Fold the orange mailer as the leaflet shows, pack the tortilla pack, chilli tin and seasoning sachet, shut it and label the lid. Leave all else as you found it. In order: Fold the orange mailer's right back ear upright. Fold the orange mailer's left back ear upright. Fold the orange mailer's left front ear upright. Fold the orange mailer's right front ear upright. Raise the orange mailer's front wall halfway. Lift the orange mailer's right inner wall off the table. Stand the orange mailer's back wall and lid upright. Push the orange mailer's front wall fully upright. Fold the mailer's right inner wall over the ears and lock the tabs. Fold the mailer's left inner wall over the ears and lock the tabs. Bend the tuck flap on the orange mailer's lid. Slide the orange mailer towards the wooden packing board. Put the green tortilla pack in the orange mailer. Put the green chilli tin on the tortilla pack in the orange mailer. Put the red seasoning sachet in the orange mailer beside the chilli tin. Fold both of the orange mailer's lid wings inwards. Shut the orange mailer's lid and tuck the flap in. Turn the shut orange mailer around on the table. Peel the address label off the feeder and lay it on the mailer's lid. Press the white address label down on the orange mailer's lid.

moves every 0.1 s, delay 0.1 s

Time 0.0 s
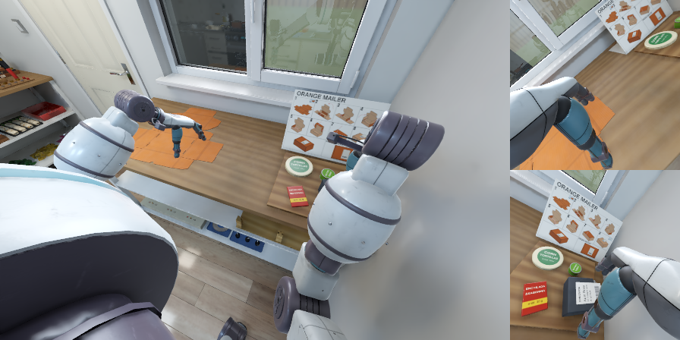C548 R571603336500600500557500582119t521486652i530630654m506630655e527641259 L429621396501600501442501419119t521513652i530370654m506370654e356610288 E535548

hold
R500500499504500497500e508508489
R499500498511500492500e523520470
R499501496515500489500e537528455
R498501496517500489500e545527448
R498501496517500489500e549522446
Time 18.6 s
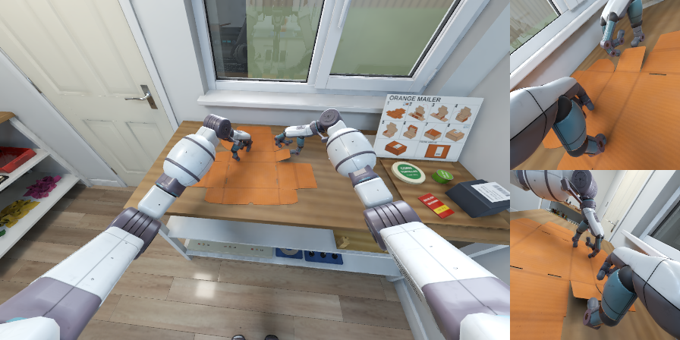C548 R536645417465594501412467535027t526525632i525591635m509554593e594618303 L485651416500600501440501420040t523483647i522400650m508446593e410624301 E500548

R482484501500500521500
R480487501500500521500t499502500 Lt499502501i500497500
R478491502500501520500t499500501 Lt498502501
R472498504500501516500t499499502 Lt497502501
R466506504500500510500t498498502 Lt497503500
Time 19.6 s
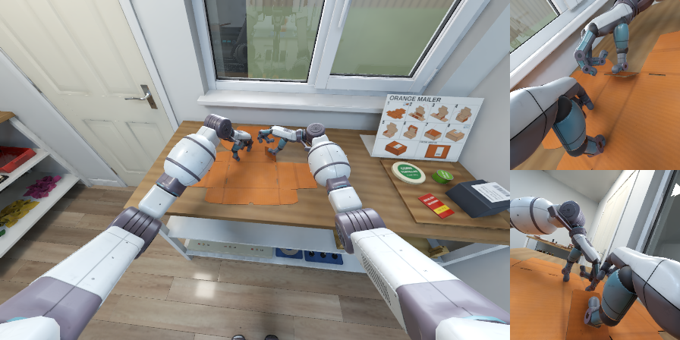C548 R506648418433574501430437535026t524526634i525591635m509554593e574627302 L486651415500600501440501420042t521484648i521399649m508446593e411624301 E500548

hold
hold
Rt500499500 Lt500502500
R501502501 L499505500
R512490500 L499492500t501501500
R525478500 L499477501t501500500
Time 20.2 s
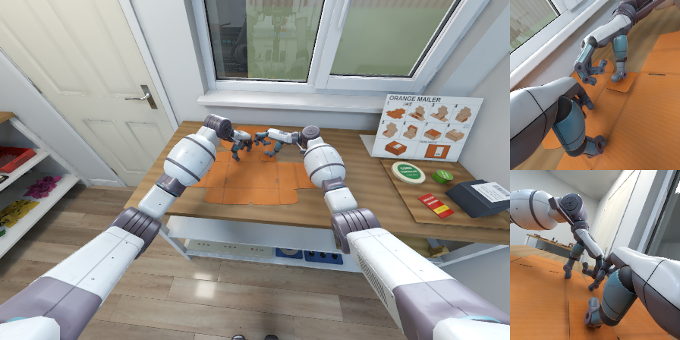C548 R507647417434575501430438535027t524525634i525591635m509554593e575627302 L486650415500600500440500420045t520486648i522397650m508446593e411624301 E500548

R538472500 L498458502i500501500
R541477499t501498500i500502501 L496451500500501500500t501497498i500504497
R532482498498503497500t497495506i498505506 L490460500500505499500t502494491i502507491
R516483498497506493500t498492512i497508512 L484474501500509498500i503509486
R501487498496509489500t497494512i497506512 L477488502500514497500t502496492i502504492
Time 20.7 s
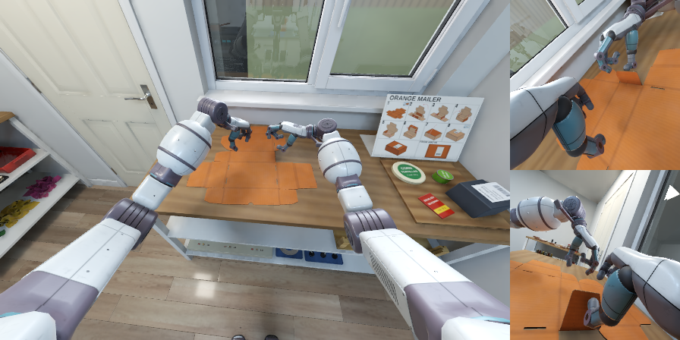C548 R522636417436577502430440538033t523521638i523595639m509554593e585625300 L482632415501600501436501423036t523481643i523403643m508446593e406617306 E500548

R494493498495511486500i499503507 L474497502500518496500t501496493i501504495
R490496497495513485500t499499503i500501503e518500492 L473502502500519496500t501497497i499500500
R490496497496513485500t500499501i500501501 L473502503500519496500t500496501i501505498m500500499
R491496497496513485500t501500500 L474502503500519496500t500501500i500500499m501500500
R491496498495513485500t501500500 L473504503500519496500t500500499i500499500
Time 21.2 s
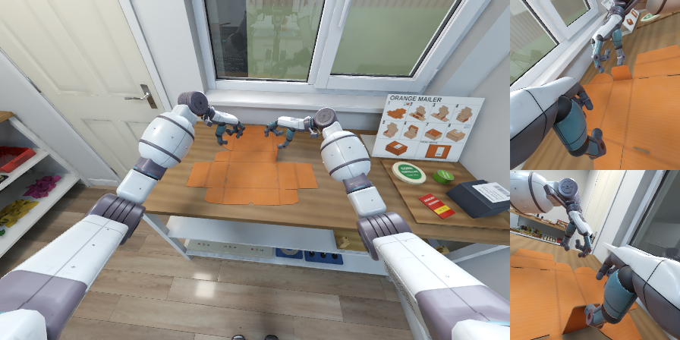C548 R520633416457590506427462557041t521516648i522601650m509554593e593624297 L470630416507600501416506446027t524475637i525410636m508446592e400612306 E500548

R490497499495513485500t501499501 L472510502501517496500t500499497i500499500m500500501
R489497499495512485500 L472518502500514497500
R489497499495512485500 L472530501500509499500i500501499
R490498499495512485500 L473537501500504500500
R490503499496511486500 L478544500
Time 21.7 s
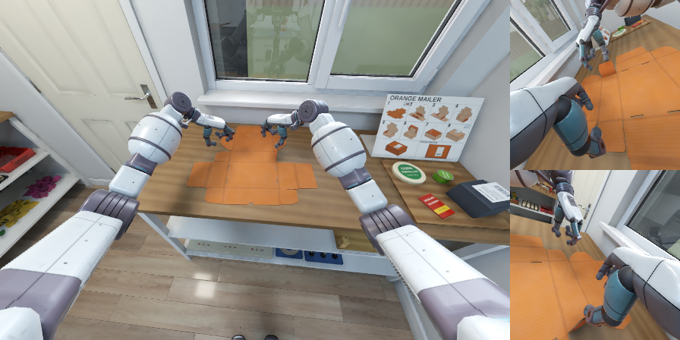C548 R517631416484599504435486575042t522515649i522601650m509554593e592619302 L456638417512599500406511468027t524474634i525409635m509446593e398611306 E500548

R488511498497509488500 L485541500500500500500
R487525499498506491500 L493534499
R487540500498504495500 L498524499
R489547500 L501512500
R491545500
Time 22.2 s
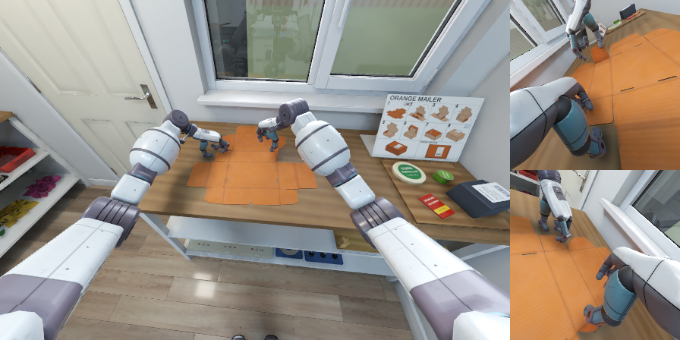C548 R511643415500600499444500583042t522515649i522601650m509554593e586621303 L451655417512599500406512468027t524474633i525409635m508446593e399615304 E500548

R496534500
R499525500 L501502500
R500512500 L505502500t501501500
Rt497500500 L509502500
Rt499500500 L512502501
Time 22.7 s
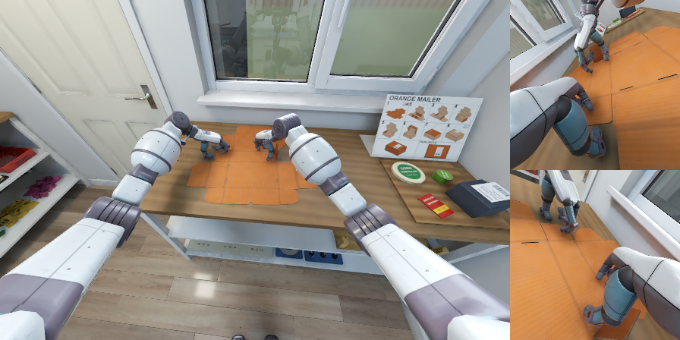C548 R510654416500600500444500583042t522515649i521602650m509554593e584624302 L453655418512599500406511468027t524475633i525409635m508446593e400615305 E500548

L511501502
Rt497500500 L508499502
L506497502t500498500
Rt498500500 L506493502500500499500t501497499
L506488503500500497500
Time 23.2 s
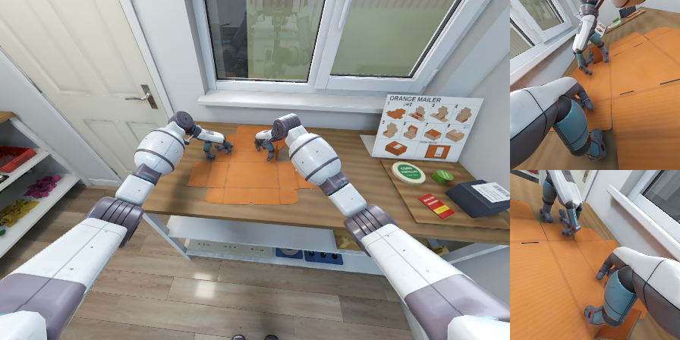C548 R510653416500600500444500583042t520515649i521601649m509554593e585624302 L456654417512599500406511468030t523477635i525409635m508446593e401615305 E500548

L507481503500499491500t502496498
L509477502499499485500t502495497
L511477502499500481500
Ri501500501 L514478502499500480500t502495497
Rt501501500 L517481502500499479500
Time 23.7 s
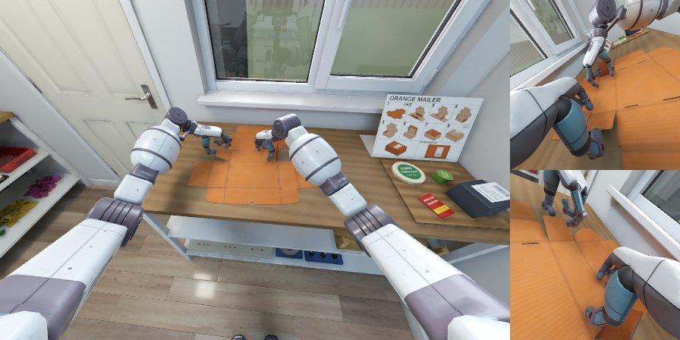C548 R510653416500600500444500583042t518515649i521601649m509554593e585624302 L459643418532595499410530469027t524475632i525409635m508446593e402616305 E500548

Rt502501500 L520483502500499479500
L520487502499499478500t500499501
L522490503499500479500t500500502
L527498504500500485500t500501502
Rt502500499 L534505504500500491500t499502502
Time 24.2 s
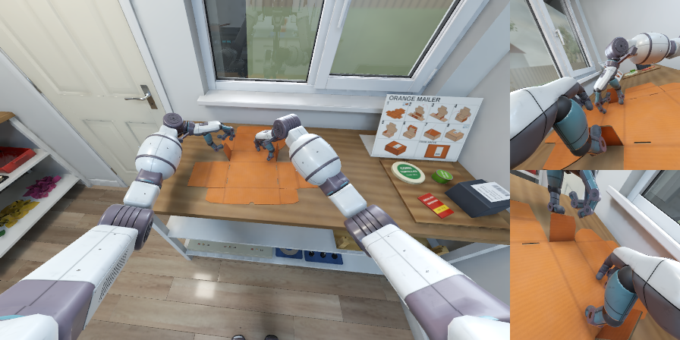C548 R510653416500600500444500583042t519515649i522601650m509554593e585624302 L471634417564577498427560468024t525472632i525409635m508446593e411622304 E500548

L537513503t499502502
Rt503501499 L536518502500500498500t499502501
Rt504502500 L533525501t499502501
Ri500500501 L528527501
Rt505503499 L517520501
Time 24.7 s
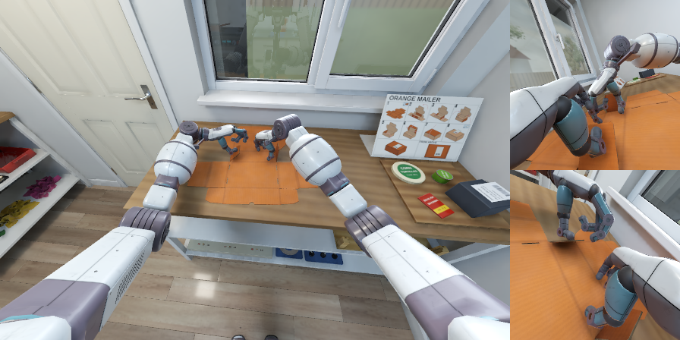C548 R510653416500600501444499583043t520515648i522601650m509554593e584624302 L487642418567574498429563468027t524475634i525409635m508446593e421626304 E500548

Rt504503499i499499500 Lt500501500
Rt503503499
Ri500501500
R500508500t501502499 L498500502
R500498498t501502500 L489489502e489497500
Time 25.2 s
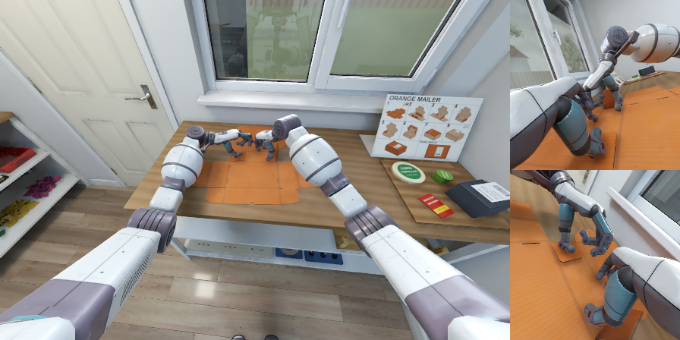C548 R509653415499600501444499583038t523518647i521601649m509554593e584624301 L489645417567575498429563468027t524475634i525409635m508446593e422626303 E500548

R500487493t500502500 L476477503t500501499
R499483478t499498502 L464473502
R499487461t499496502 L460478499500500500500
R500497448 L464485494500500503500t500499500
R500500444 L470486491500500507500
